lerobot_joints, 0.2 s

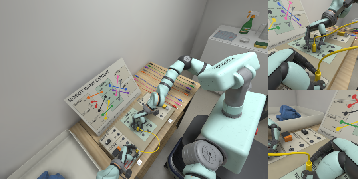R joints 125 20 -90 93 73 -31 115, 430 275 896, -37 57 -73, 84 54 0, 10, tips 14 23 104, 14 55 105, 6 36 59. L joints 127 132 -119 114 -53 84 128, 358 369 895, -40 -59 -70, -84 55 1, 10, tips 14 -23 104, 13 -54 105, 6 -37 55. Torso joints 104. Base. Camera 221 446 1568, 48 -43 -77, -74 -67 -9
{"right_j1.pos": 124.6, "right_j2.pos": 20.0, "right_j3.pos": -89.5, "right_j4.pos": 93.2, "right_j5.pos": 72.7, "right_j6.pos": -31.5, "right_j7.pos": 114.6, "right_grip.pos": 12, "right_thumb_x.pos": 13.5, "right_thumb_y.pos": 23.3, "right_thumb_z.pos": 104.0, "right_index_x.pos": 13.6, "right_index_y.pos": 55.0, "right_index_z.pos": 105.3, "right_middle_x.pos": 5.7, "right_middle_y.pos": 36.2, "right_middle_z.pos": 59.1, "left_j1.pos": 126.9, "left_j2.pos": 132.4, "left_j3.pos": -118.7, "left_j4.pos": 113.5, "left_j5.pos": -53.3, "left_j6.pos": 83.7, "left_j7.pos": 127.8, "left_grip.pos": 12, "left_thumb_x.pos": 14.3, "left_thumb_y.pos": -23.4, "left_thumb_z.pos": 103.8, "left_index_x.pos": 12.9, "left_index_y.pos": -54.4, "left_index_z.pos": 104.5, "left_middle_x.pos": 5.8, "left_middle_y.pos": -36.7, "left_middle_z.pos": 55.3, "t1.pos": 103.9, "forward.pos": 0.0, "left.pos": 0.0, "turn_left.pos": 0.0}

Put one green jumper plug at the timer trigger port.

{"right_j1.pos": 124.6, "right_j2.pos": 20.0, "right_j3.pos": -89.5, "right_j4.pos": 93.1, "right_j5.pos": 72.7, "right_j6.pos": -31.5, "right_j7.pos": 114.6, "right_grip.pos": 13, "right_thumb_x.pos": 13.0, "right_thumb_y.pos": 22.9, "right_thumb_z.pos": 104.0, "right_index_x.pos": 13.7, "right_index_y.pos": 54.9, "right_index_z.pos": 105.3, "right_middle_x.pos": 5.7, "right_middle_y.pos": 36.2, "right_middle_z.pos": 61.1, "left_j1.pos": 126.9, "left_j2.pos": 132.4, "left_j3.pos": -118.7, "left_j4.pos": 113.5, "left_j5.pos": -53.2, "left_j6.pos": 83.7, "left_j7.pos": 127.8, "left_grip.pos": 13, "left_thumb_x.pos": 13.3, "left_thumb_y.pos": -22.4, "left_thumb_z.pos": 104.8, "left_index_x.pos": 12.9, "left_index_y.pos": -55.1, "left_index_z.pos": 105.5, "left_middle_x.pos": 5.7, "left_middle_y.pos": -36.0, "left_middle_z.pos": 58.4, "t1.pos": 103.9, "forward.pos": 0.0, "left.pos": 0.0, "turn_left.pos": 0.0}
